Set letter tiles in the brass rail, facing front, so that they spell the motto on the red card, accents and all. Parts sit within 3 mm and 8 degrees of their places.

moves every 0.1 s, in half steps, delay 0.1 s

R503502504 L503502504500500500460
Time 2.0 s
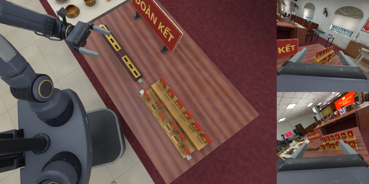C575 R487646208547507588580539455110e431570161 L460640338594509468471478407110e388566329

L512506500502502502460
L532510498505506503460
L555516490507510507500
L576522483512514510460
L592526477516516512460
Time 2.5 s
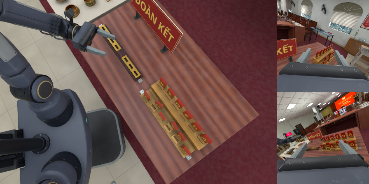C575 R487646207547507588580539454110e431570161 L470642336592515462465482408070e390567332

L603530471516516512470
L606534463516516512500
L603534457514516512500
L598534450514516512500
L595534444516516512500
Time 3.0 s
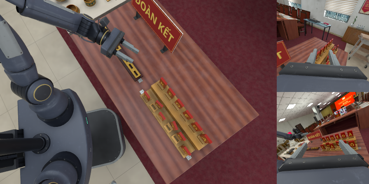C575 R488646208547507588580539454110e431570161 L496650325583529452453490412040e401573344

L588534437516516512500
L583534428516516512500
L576534421516516512500
L569534414516516512500
L560534409516516512500
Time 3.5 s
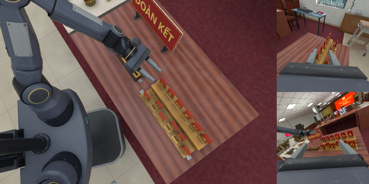C575 R488646207547507588580539454110e431570161 L516658305571545446441496419040e419580347

L551534404516516512500
L547534401516516512500
L543534401514516512500
L542538399514518512500
L543542405514516512500
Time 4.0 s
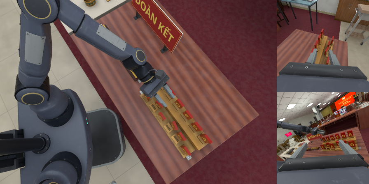C575 R488646207547507588580539454110e431570161 L528667280557559443430499429040e439582334

L545548405516516512500
L544552411516516512500
L544558413516518512500
L545562421514516512500
L543562431514514510500
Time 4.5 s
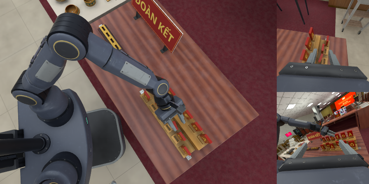C575 R488646207547507588580539454110e431570161 L539681256541572444420500441040e458589308

L539560446511512507500
L531548463506506503500
L525538476502502502500
L516524488
L508516497
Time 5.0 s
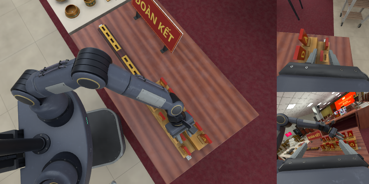C575 R487646207547507588580539454110e431569161 L546692246535577447416500445040e466600296

hold
L500506502
hold
hold
hold
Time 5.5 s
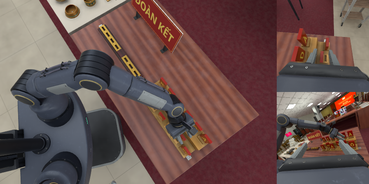C575 R487646207547507588580539454110e431569161 L547692246536577446416500445040e466601296

hold
hold
L503502506
L503504506
L503504506
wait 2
L500504502498500500496
L501518504
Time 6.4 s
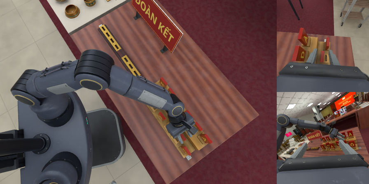C575 R487646207547507588580539454110e431569161 L547693246536577446416500445040e467601296

L499534506
L497544506500502502500
L497544506
L499538506500502500500
L499526504
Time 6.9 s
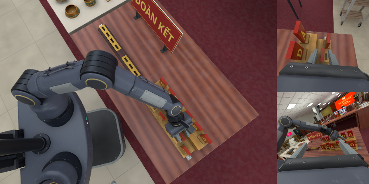C575 R487646207547507588580539454110e431569161 L546701247534577446416499446036e470606298

L501514504
hold
hold
L500502502500500500464
hold
hold
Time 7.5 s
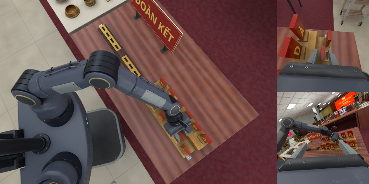C575 R487646207547507588580539454110e431569161 L546703248535577446416500446036e470607299

hold
L502502502
hold
hold
hold
L500484502
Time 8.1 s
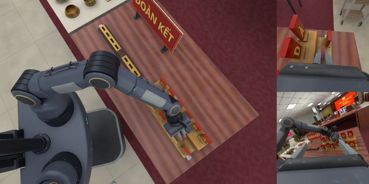C575 R487646207547507588580539454110e431569161 L546703248535577446416500446011e470607299

L500464502
L500436502
L501418504
L499398508
L492394515
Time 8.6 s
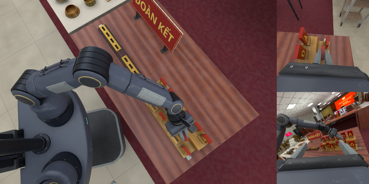C575 R487646207547507588580539454110e431569161 L545686248535576446416500446011e464596297

L480400533
L467418553
L454456575
L444492591
L439512599
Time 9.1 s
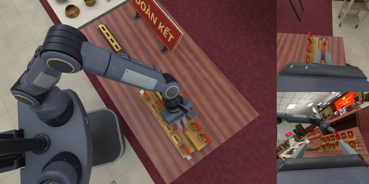C575 R487646207547507588580539455110e431570161 L536669263535576446416500446011e451582306

L439514597
L437516598
L437516600
L437516600
L439516599
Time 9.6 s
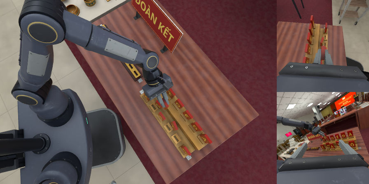C575 R487646207547507588580539455110e431570161 L519672288535576446416500446011e440577322

L439516599500498502500
L439516597
L439516597
L437516600
L439514597
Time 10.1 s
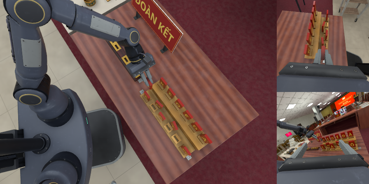C575 R487646208547507588580539455110e431570161 L503675312535576446416500445011e430576333

L438514602
L438516602
L439516599
L437516600
L437516598500500500500
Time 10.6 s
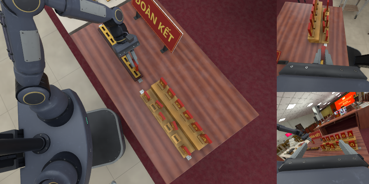C575 R487646207547507588580539454110e431570161 L486678337535576446416500445011e423577341

L439516599
L438516602
L439516599
L439516597
L437516598
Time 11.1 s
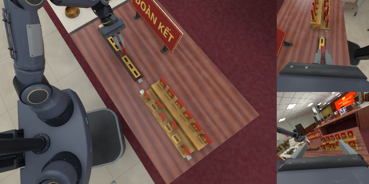C575 R487646207547507588580539454110e431570161 L470682362535576446416500445011e420583350

L437516600500498500500
L438516602
L437516600
L439518597
L439520599
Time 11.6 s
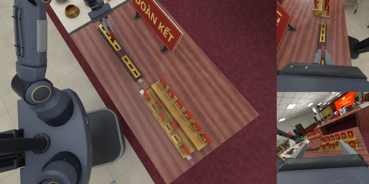C575 R487646207547507588580539454110e431570161 L453685387536576446417500444011e418593361

L439524599
L442528593
L453532579
L463536564
L476538544
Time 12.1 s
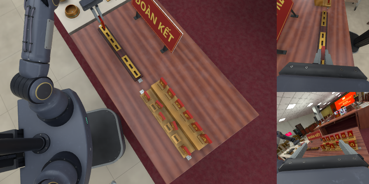C575 R487646208547507588580539454110e431570161 L440691407536576446417500445011e414608371

L489534522
L497524510
L501514506
hold
hold
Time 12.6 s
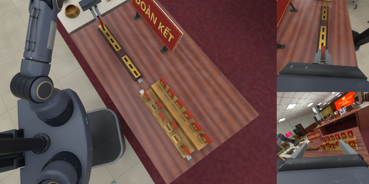C575 R487646207547507588580539454110e431570161 L437697411536576446417500444011e412617375

L503504504
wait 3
L502504502
L504508501
L506510501
L504512501
L502512502
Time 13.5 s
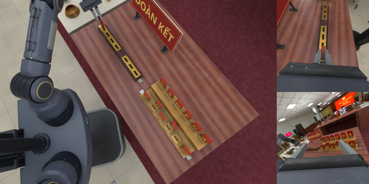C575 R487646207547507588580539454110e431570161 L438698411536576446417500444011e413617375

L502514502
L503514504
L503514504
L501514504
L501516504
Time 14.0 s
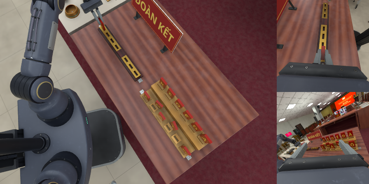C575 R487646207547507588580539454110e431570161 L438701410536576446417500444011e413619376

L501516504
L501512504500500502500
L501510504500500502525
hold
hold
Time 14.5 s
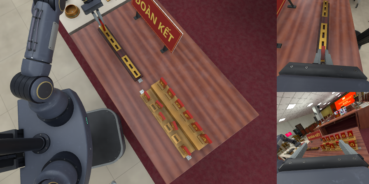C575 R487646207547507588580539454110e431570161 L438703411536577446417500444011e413620376

hold
hold
hold
hold
hold
hold
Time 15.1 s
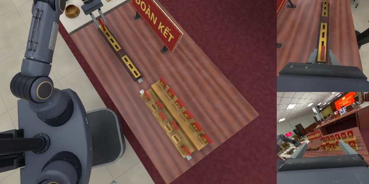C575 R487646207547507588580539454110e431570161 L438703410535577446417499444036e413620376

L511492490
L523480477
L539468458
L550466442
L562466427
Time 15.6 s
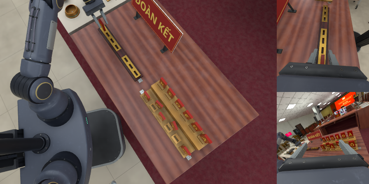C575 R487646207547507588580539454110e431570161 L445697402535577447417500444036e416609371

L569470420
L571476419
L575480417
L575484415
L577486414
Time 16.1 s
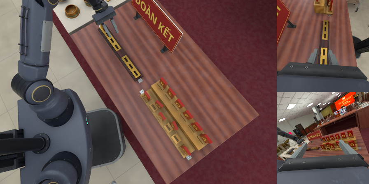C575 R487646207547507588580539454110e431570161 L463690380535577447417500444036e422594359

L577490416
L577490416
L575490417500498500500
L577490416
L577490414
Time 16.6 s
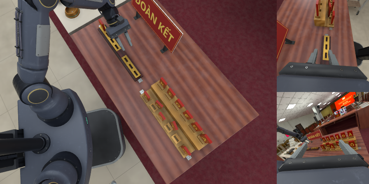C575 R487646207547507588580539454110e431570161 L482687357536577447417500444036e427586350

L577492416
L577490416
L579490414
L575490417
L577490414
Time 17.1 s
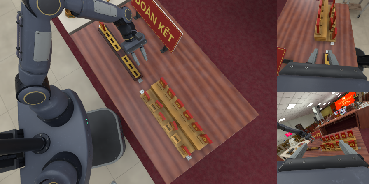C575 R487646207547507588580539454110e431570161 L502684335536577447417500444036e434584341

L577490416
L577492416
L577490416
L575492417
L577492414
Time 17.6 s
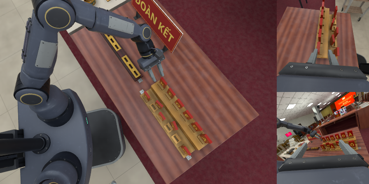C575 R487646207547507588580539454110e431570161 L521681312535577447417499444036e444585332

L579494414
L577496416e544512437
L570500422
L563504431
L553510444
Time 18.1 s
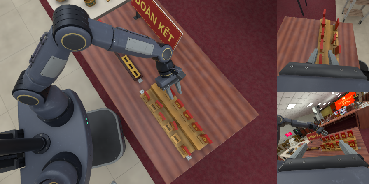C575 R488646207547507588580539454110e431570161 L539680291535577447417500444036e456590318

L533516465
L520520481
L511514492
hold
L502502502
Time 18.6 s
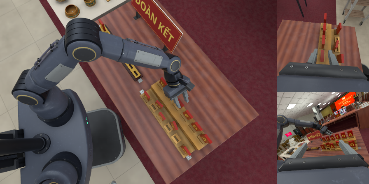C575 R487646208547507588580539454110e431570161 L544683285536577447417500444036e460594315

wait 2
L500518502
L500532502
L500544502502502500500
L503542504
L502536502500500500500
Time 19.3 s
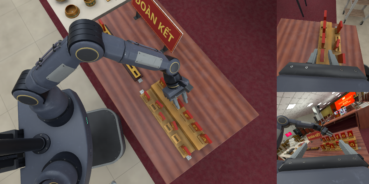C575 R487646207547507588580539454110e431570161 L544689285535577448417501445036e462598316

L502524502
L500514502
hold
hold
L502502502500500500464
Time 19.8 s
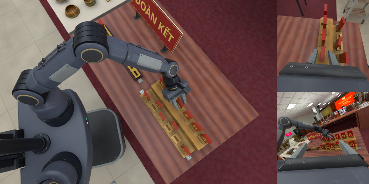C575 R487646207547507588580539454110e431570161 L544693285536577448417501444036e463599316

hold
hold
hold
hold
hold
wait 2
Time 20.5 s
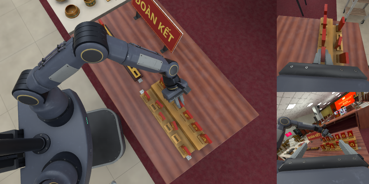C575 R487646207547507588580539454110e431570161 L544693285536577448417501444011e463599316

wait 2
L502486502
L500466502
L501438504
L499422506
L490406518
L476406530
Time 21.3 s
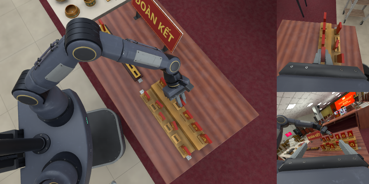C575 R487646207547507588580539454110e431570161 L544679285536577448417501444011e457590315

L457426554
L442458573
L431490586
L428512589
L430524589
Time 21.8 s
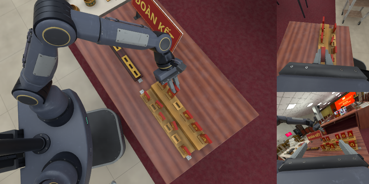C575 R487646208547507588580539455110e431570161 L530666301536577448417501444011e443580324

L429526587
L429526587
L429524587
L430524589
L429524587
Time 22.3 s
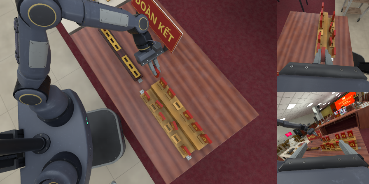C575 R487646207547507588580539455110e431570161 L511672323536577448417501444011e433579334

L429526587
L428526589
L429526587
L429526587
L429524587
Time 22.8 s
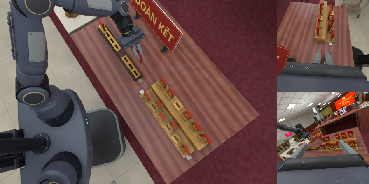C575 R487646207547507588580539454110e431570161 L492677345536577447417501444011e427581343

L428526589
L428526589
L429526587
L431524586
L430526589
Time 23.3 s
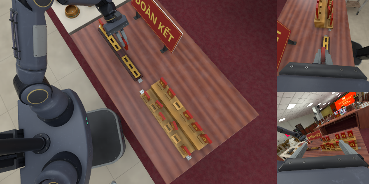C575 R487646207547507588580539454110e431570161 L473683367536577447417501444011e423587352

L431528586
L429530587
L431534586
L433538582
L445540568
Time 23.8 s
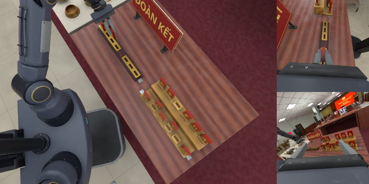C575 R487646207547507588580539454110e431570161 L456689387536577447417500444011e420596361

L455540557
L475538536
L489536520
L497526508
L501514504
